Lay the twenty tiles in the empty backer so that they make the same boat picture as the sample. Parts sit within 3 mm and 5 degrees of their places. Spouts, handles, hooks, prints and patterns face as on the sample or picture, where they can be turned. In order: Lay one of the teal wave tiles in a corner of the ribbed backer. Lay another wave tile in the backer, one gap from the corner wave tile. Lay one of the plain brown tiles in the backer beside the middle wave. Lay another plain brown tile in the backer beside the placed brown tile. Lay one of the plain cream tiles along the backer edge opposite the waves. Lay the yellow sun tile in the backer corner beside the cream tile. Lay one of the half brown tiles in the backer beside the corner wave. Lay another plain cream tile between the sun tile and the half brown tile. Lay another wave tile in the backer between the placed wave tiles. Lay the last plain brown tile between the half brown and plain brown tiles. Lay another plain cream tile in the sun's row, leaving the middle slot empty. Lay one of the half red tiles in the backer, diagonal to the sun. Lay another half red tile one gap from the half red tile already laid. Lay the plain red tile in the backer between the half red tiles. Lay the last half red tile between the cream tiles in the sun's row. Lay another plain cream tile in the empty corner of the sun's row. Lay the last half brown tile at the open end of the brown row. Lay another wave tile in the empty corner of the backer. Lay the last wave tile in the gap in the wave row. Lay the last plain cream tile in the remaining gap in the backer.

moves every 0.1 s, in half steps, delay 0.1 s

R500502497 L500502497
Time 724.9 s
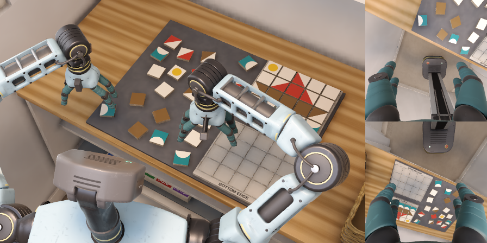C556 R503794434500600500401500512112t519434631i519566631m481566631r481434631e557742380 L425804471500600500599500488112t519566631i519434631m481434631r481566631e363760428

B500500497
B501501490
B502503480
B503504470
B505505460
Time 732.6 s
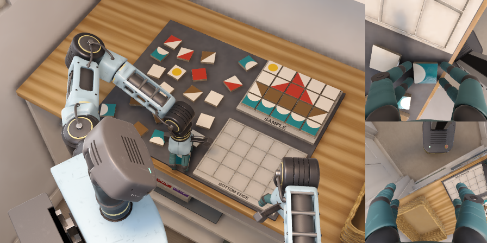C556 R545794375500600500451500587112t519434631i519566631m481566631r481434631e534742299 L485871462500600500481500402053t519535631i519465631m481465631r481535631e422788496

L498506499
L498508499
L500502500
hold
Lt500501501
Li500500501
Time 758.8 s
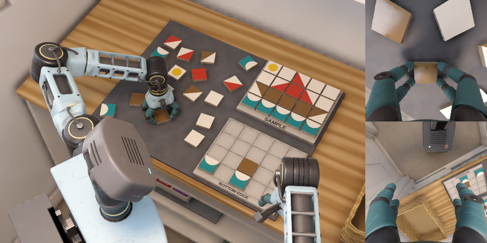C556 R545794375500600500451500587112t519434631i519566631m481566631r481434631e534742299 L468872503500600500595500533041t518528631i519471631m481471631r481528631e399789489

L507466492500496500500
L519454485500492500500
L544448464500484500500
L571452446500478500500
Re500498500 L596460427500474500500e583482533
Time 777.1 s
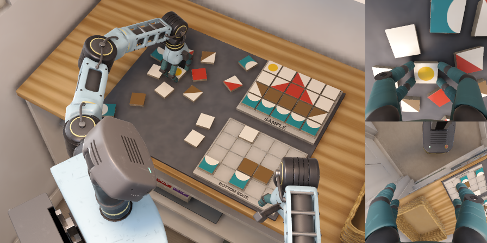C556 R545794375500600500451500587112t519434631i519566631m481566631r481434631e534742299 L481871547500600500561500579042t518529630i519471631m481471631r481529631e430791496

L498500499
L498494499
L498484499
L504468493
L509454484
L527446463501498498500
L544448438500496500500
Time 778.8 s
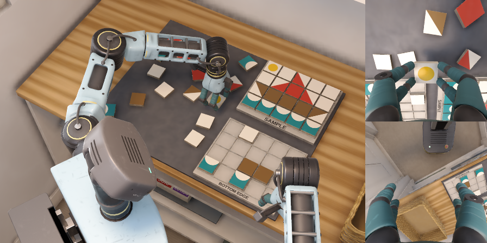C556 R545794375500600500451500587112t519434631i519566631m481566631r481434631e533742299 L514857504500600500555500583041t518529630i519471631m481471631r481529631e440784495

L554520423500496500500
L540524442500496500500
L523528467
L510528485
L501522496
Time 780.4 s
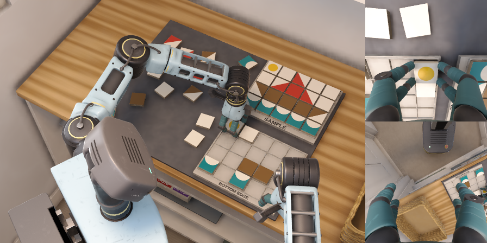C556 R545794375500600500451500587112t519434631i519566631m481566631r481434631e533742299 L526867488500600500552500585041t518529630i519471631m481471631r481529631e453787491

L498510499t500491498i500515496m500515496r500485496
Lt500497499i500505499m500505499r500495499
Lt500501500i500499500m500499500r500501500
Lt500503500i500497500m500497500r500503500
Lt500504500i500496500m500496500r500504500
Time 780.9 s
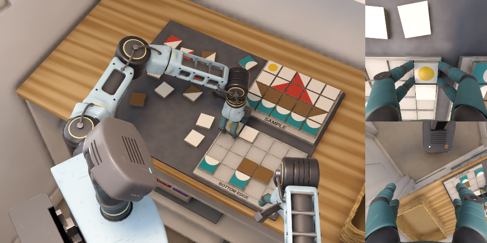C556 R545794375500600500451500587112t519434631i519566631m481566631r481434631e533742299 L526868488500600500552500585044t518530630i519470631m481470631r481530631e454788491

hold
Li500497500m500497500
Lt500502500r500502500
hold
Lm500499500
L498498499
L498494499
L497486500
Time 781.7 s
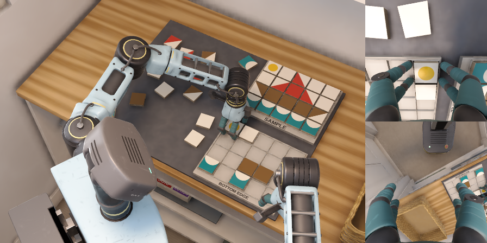C556 R545794375500600500451500587112t519434631i519566631m481566631r481434631e533742299 L526868488500600500553500585053t518535630i519466631m481466631r481534631e454788491

L491476508t500500501
L481466518
L463468539500502500500
L445474560500504500500
L428484583500508500500
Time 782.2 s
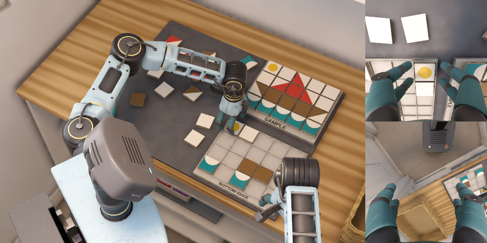C556 R545794375500600500451500587112t519434631i519566631m481566631r481434631e533742299 L523863491500600500553500585053t518535631i519465631m481465631r481534631e450786493

L418490593500512500500
L412496598500514500500
L412500598500514500500
L417506592500514500500
L426510582502512501500
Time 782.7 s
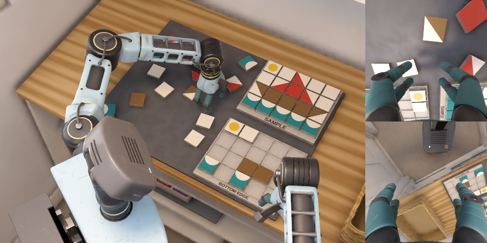C556 R545794375500600500451500587112t519434631i519566631m481566631r481434631e533742299 L506860511501600500560500580053t518535631i519465631m481465631r481534631e433786496

L441516565502512501500
L455520548502510501500
L473524527502508501500
L487524512
L496520502
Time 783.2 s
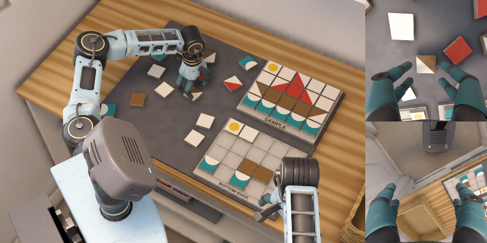C556 R545794375500600500451500587112t519434631i519566631m481566631r481434631e533742299 L494864524500600500566500575053t518535631i519465631m481465631r481534631e426787496

L498514499
hold
hold
hold
L500514497e507496501
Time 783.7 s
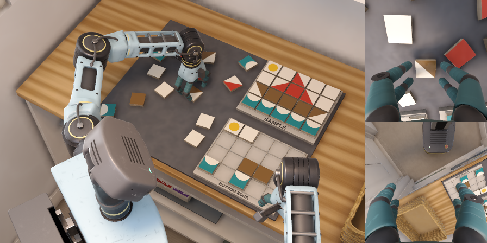C556 R545794375500600500451500587112t519434631i519566631m481566631r481434631e533742299 L494866525500600500567500574053t518535631i519465631m481465631r481534631e427788496

L500526497500498500500
L500530497
L500524497
L500516497
L500510497t500495500i500505500m500505500r500495500
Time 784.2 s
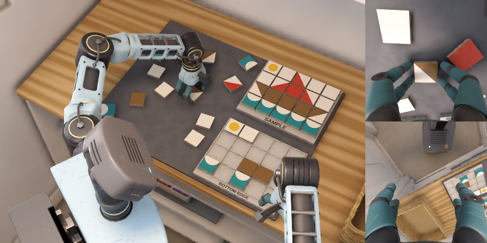C556 R545794375500600500451500587112t519434631i519566631m481566631r481434631e533742299 L494871525500600500566500575053t518535631i519465631m481465631r481534631e428789496

hold
L498504499t500495500i500505500m500505500
Lt500495500i500505500m500505500r500495500
Lt500495500i500505500m500505500
Lt500494499i500499500m500501500r500501500
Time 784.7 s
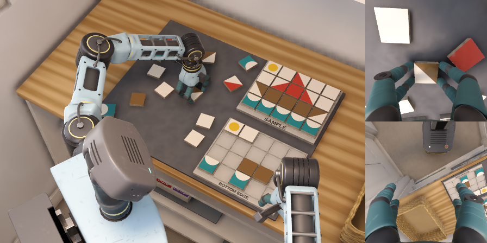C556 R545794375500600500451500587112t519434631i519566631m481566631r481434631e533742299 L494871524500600500566500575045t518532631i519470631m481469631r481530631e429789496

Lt500495499i500507499m500507499r500493499
Lt500491498i500515497m500515497r500485497
Lt500487497i500523494m500522494r500478494
Lr500480495
L498500499
L500494500i500521494
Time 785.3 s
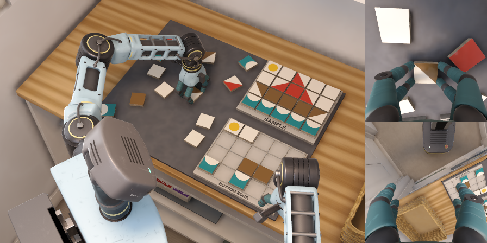C556 R545794375500600500451500587112t519434631i519566631m481566631r481434631e533742299 L494872524500600500566500575042t518529631i519471631m481470631r481528631e429789496

L498486499
L501468493500510500500i500521494
L503454481500522500500
L513446455500542500500
L521448428500558500500
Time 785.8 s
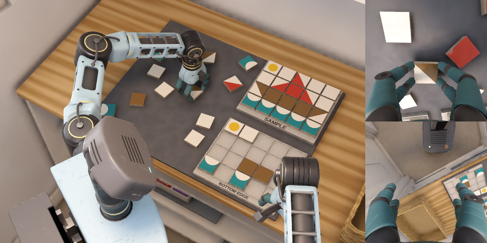C556 R545794375500600500451500587112t519434631i519566631m481566631r481434631e533742299 L494868524500600500568500573041t518529631i519471631m481470631r481528631e427788496

L530456399500570500500
L537466378500574500500
L539478367498574499500
L540488363497574500500e533488499
L542496361497576500500e548490500
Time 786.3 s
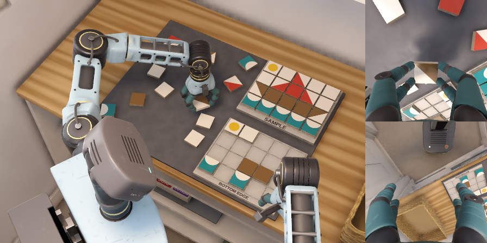C556 R545794375500600500451500587112t519434631i519566631m481566631r481434631e533742299 L501858503500600501595500531041t518529631i519471631m481470631r481528631e427785496

L542502361500576500500e558492498
L537508370500576500500e563496494
L532514384498574499500e566498491
L525518408497568500500
L520524432497558500500
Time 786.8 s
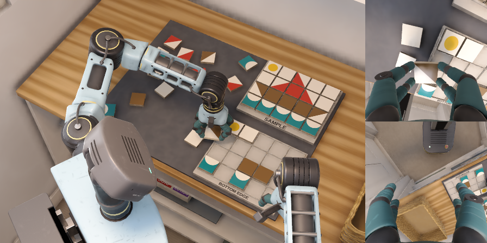C556 R545794375500600500451500587112t519434631i519566631m481566631r481434631e533742299 L509858477500600501598500480041t518529631i519471631m481470631r481528631e439784495

L510528458498540499500
L503528481498524499500
L500522494500512500500
L498514499
L498508499
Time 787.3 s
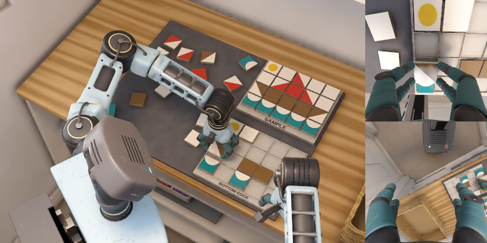C556 R545794375500600500451500587112t519434631i519566631m481566631r481434631e534742299 L512863466500600500586500449041t518529631i519471631m481471631r481528631e445785494

L498504499
hold
hold
L498508499500498500500
L498516499
L500522497500498500500
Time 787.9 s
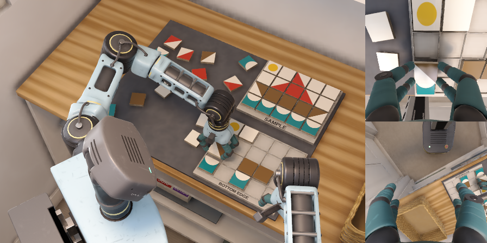C556 R545794375500600500451500587112t519434631i519566631m481566631r481434631e534742299 L512864466500600500585500447041t518529631i519471631m481471631r481528631e445786494

L498520499
L500514500
L500508500t500491498i500516495m500516496r500485496
L498506499t500497499i500506499m500505499r500495499
Lt500501500i500499500m500499500r500501500
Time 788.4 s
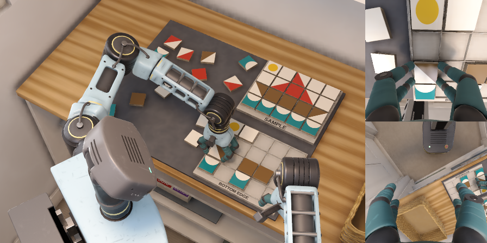C556 R545794375500600500451500587112t519434631i519566631m481566631r481434631e534742299 L512868466500600500586500448041t518529631i519471631m481470631r481528631e446787494

Lt500503500i500497500m500497500r500503500
Lt500505500i500495500m500495500r500505500
hold
hold
Li500498500m500499500r500502500
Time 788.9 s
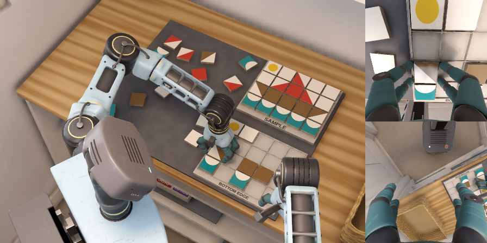C556 R545794375500600500451500587112t519434631i519566631m481566631r481434631e534742299 L512868466500600500586500448050t518533631i519467631m481467631r481532631e446787494

hold
L498500499
L498498499
L498494499
L497488500
L492476506
L483470514
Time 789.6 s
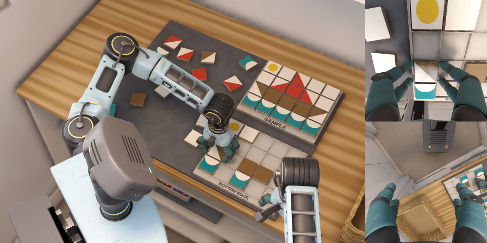C556 R545794375500600500451500587112t519434631i519566631m481566631r481434631e534742299 L512868466500600500586500448053t518535631i519465631m481465631r481534631e446787494

L462472531
L442482545500502500500
L430490556500506500500
L429500557500510500500
L439508548500510500500
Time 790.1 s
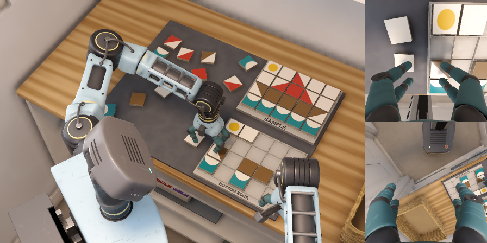C556 R545794375500600500451500587112t519434631i519566631m481566631r481434631e534742299 L505862472500600500585500448053t518535631i519465631m481465631r481534631e434785496

L454516534500510500500
L472520520500508503500
L486522509
L496518502
L498514499
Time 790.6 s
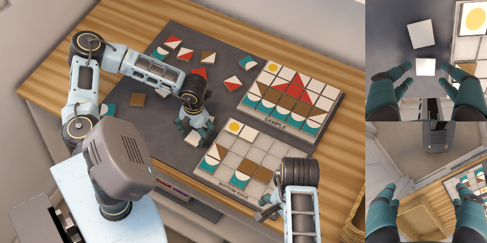C556 R545794375500600500451500587112t519434631i519566631m481566631r481434631e534742299 L495865480500600500581500442053t518535631i519465631m481465631r481534631e424787496

hold
L498504499
hold
hold
L498514499
L498526499
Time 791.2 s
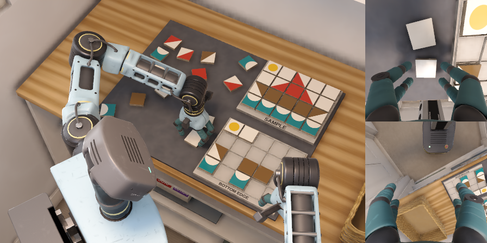C556 R545794375500600500451500587112t519434631i519566631m481566631r481434631e534742299 L495866480500600500581500442053t518535631i519465631m481465631r481534631e424787496

L497530497
L500526497500500497500
L498518499
L498510499
hold
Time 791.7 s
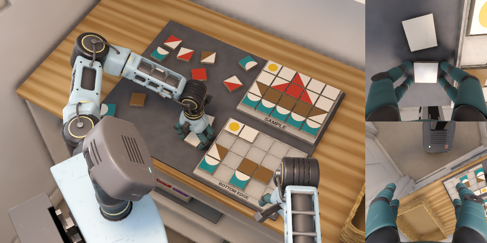C556 R545794375500600500451500587112t519434631i519566631m481566631r481434631e534742299 L495871480500600500581500442053t518535631i519465631m481465631r481534631e425788496

hold
Lt500495500i500505500m500505500r500495500
L498504499500500500500
Lt500495500r500495500
Lt500495500i500505500m500505500r500495500
Li500505500m500505500
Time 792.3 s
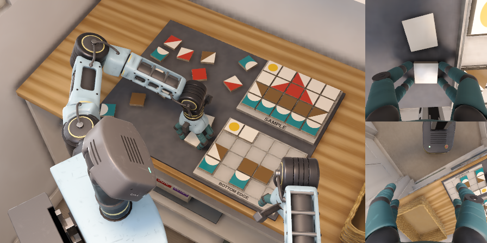C556 R545794375500600500451500587112t519434631i519566631m481566631r481434631e534742299 L494872480500600500581500442048t518531631i519467631m481467631r481532631e425788496

Lt500501500i500501500m500505500r500495500
Lt500498500i500505500
Lt500492499i500513498m500512498r500489498
Lt500487496i500520495m500519495r500482495
Lt500487496i500522494m500521494r500480494
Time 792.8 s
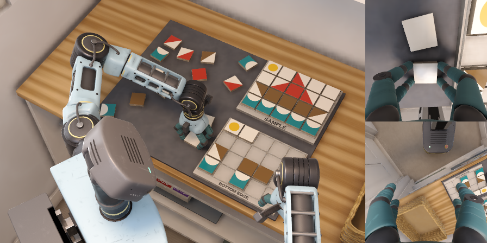C556 R545794375500600500451500587112t519434631i519566631m481566631r481434631e534742299 L494871480500600500581500442044t518528631i519468631m481469631r481529631e425788496

Lm500520495r500482495
L501502498i500521495
hold
L501494498
L501486498
L504468498
L512452495500498500500e503482503
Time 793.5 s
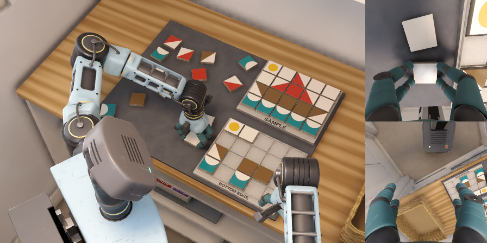C556 R545794375500600500451500587112t519434631i519566631m481566631r481434631e534742299 L495871480500600500581500442041t518527630i519469631m481470631r481528631e425788496

L539446492500496500500e530476499
L570448490500494500500
L594464487500494500500
L601482485500494500500
L588500484500494500500
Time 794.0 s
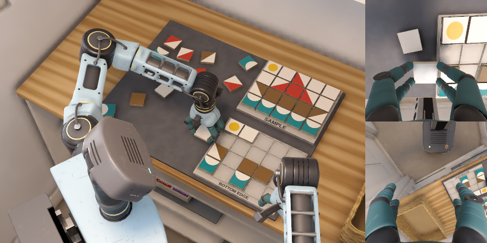C556 R545794375500600500451500587112t519434631i519566631m481566631r481434631e533742299 L505860479500600500583500444041t518527630i519469631m481470631r481528631e434784496

L570510487500494500500
L542520492
L520524496
L504522498500498497500
L498516499
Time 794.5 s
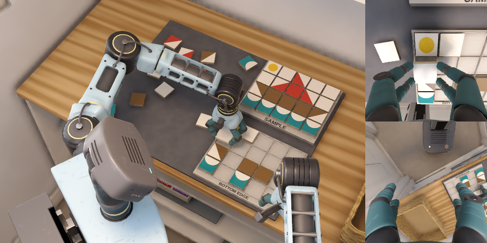C556 R545794375500600500451500587112t519434631i519566631m481566631r481434631e533742299 L519862477499600500585501447041t518527630i519469631m481470631r481528631e448785493

L497508500
hold
hold
hold
L498510499502502501500
L501518498
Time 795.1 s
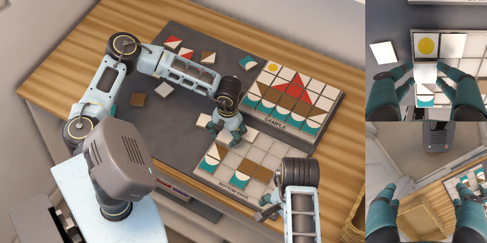C556 R545794375500600500451500587112t519434631i519566631m481566631r481434631e533742299 L519864477500600499585499447041t518527630i519469631m481470631r481528631e448786493

L501522498
L498520499
L498514499
L498508499t500491499i500516497m500515497r500487497
L498504499t500497499i500505499m500505499r500496499
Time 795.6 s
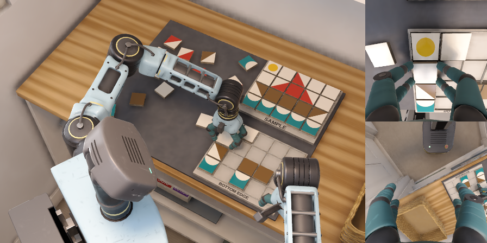C556 R545794375500600500451500587112t519434631i519566631m481566631r481434631e533742299 L519868477499600500585500447041t518527630i519469631m481470631r481528631e449788493

L498504499t500501500i500499500m500499500r500501500
Lt500503500i500497500m500497500r500503500
Lt500505500i500495500m500495500r500505500
Lt500507500i500495500m500495500r500506500
Li500497500
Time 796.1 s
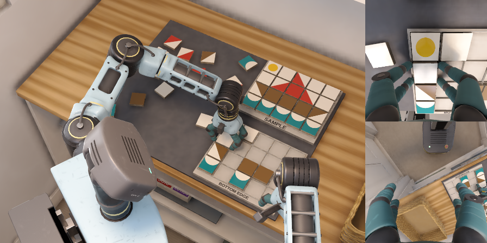C556 R545794375500600500451500587112t519434631i519566631m481566631r481434631e533742299 L519868477500600500585500447050t518531630i519465631m481466631r481532631e449788493

Lt500503500i500501500m500499500r500502500
Li500501500
L498500499m500501500
L498498499
L498490499
L497484500
L483472504500498500500
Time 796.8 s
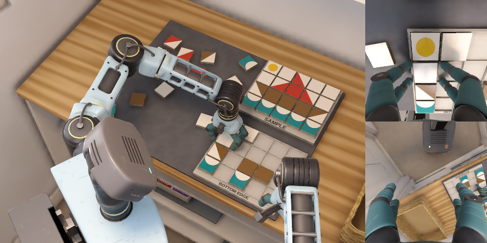C556 R545794375500600500451500587112t519434631i519566631m481566631r481434631e533742299 L519868477500600500585500447055t518535630i519464631m481464631r481535631e449788493

L464466511500494500500
L433466521500490500500
L403474532500484500500
L378480542500482500500
L360488548500480500500
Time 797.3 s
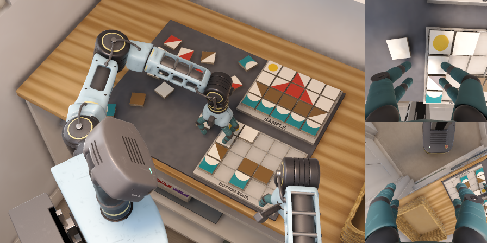C556 R545794375500600500451500587112t519434631i519566631m481566631r481434631e533742299 L512862479500600500587500450055t518535630i519464631m481465631r481535631e438785495

L350492550500480500500
L346496551499480502500
L345498550500480503500
L345500550500480503500
L345502550500480503500e360522417
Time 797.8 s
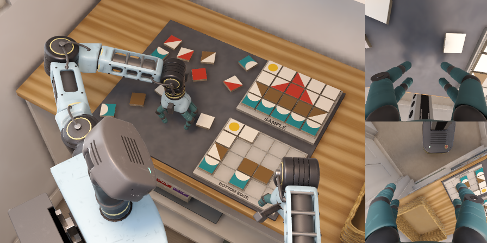C556 R545794375500600500451500587112t519434631i519566631m481566631r481434631e533742299 L479859491501600500594499465055t518535630i519464631m481465631r481535631e404787491

L346504551500480503500e375522409
L347508550499480502500e393522404
L347510550500480503500e405514401
L356512547500480503500e429512411
L371516541500480503500
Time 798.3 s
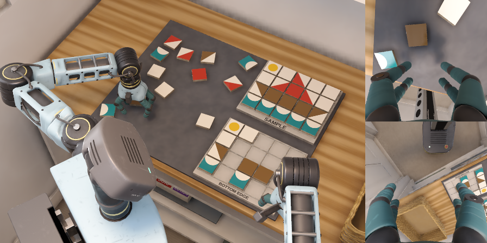C556 R545794375500600500451500587112t519434631i519566631m481566631r481434631e533742299 L446859502501600500598499479055t518535630i519464631m481465631r481535631e377792472

L396520534500482503500
L419524525500484503500
L451526516502488501500
L476528506502492501500
L493524502
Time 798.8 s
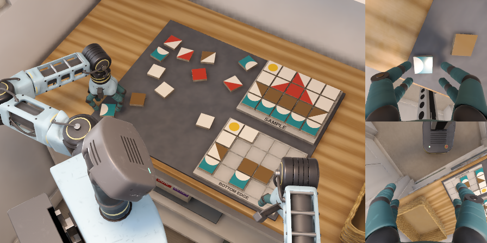C556 R545794375500600500451500587112t519434631i519566631m481566631r481434631e533742299 L425863509501600500600499492055t518535630i519464631m481465631r481535631e369792460

L497516500
L500510500
hold
hold
hold
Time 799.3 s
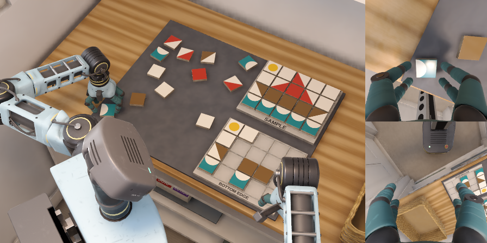C556 R545794375500600500451500587112t519434631i519566631m481566631r481434631e533742299 L424867510500600500600500493055t518535630i519464631m481465631r481535631e369792461

L500514497e502506501
L500524497e503510503
L501528498
L501524498
L500516500
L498510499t500495500i500505500m500505500r500495500
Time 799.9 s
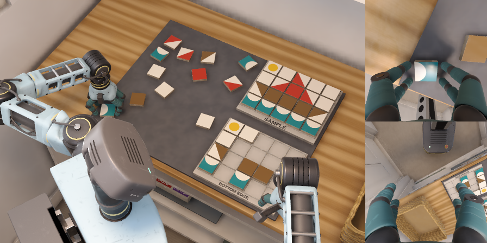C556 R545794375500600500451500587112t519434631i519566631m481566631r481434631e533742299 L424870509500600500600500493055t518535630i519464631m481465631r481535631e370793461

hold
Li500505500m500505500r500495500
L501504498t500496500i500505500m500505500r500495500
Lt500496500i500505500m500505500
Lt500496500i500505500r500496500
Lt500498500i500505499
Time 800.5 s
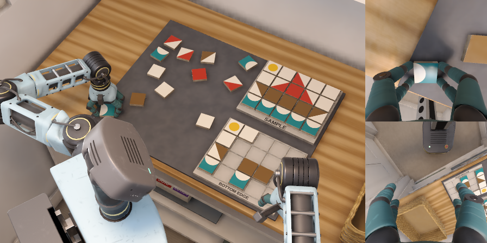C556 R545794375500600500451500587112t519434631i519566631m481566631r481434631e533742299 L424872509500600500600500493045t518529631i519468631m481468631r481530631e370793462

Lt500494499i500513498m500512498r500488498
Lt500489497i500520495m500520495r500481495
Lt500487496i500521494m500521494r500480494
Lt500488497m500520495
L500502500r500481495
L500500500
L500494500
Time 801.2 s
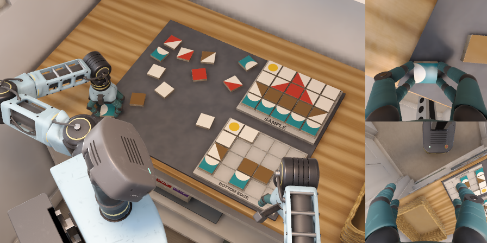C556 R545794375500600500451500587112t519434631i519566631m481566631r481434631e533742299 L424872509500600500600500493041t518528630i519470631m481470631r481528631e370793462

L501484498500502500500
L509468492500510500500
L520456483500522500500
L547450467500540500500e503498505
L574454448500558500500
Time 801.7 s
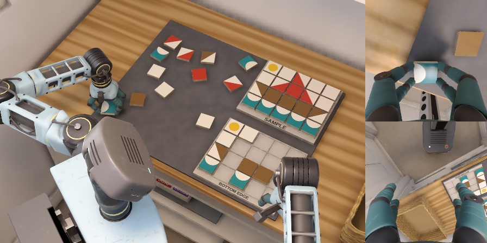C556 R545794375500600500451500587112t519434631i519566631m481566631r481434631e533742299 L427866508500600500599500485041t518528630i519470631m481470631r481528631e369792461

L600462431500568500500
L617470421500574500500
L625478415497574500500e558492577
L629484411498574499500e578494587
L630488409498574499500e597492593
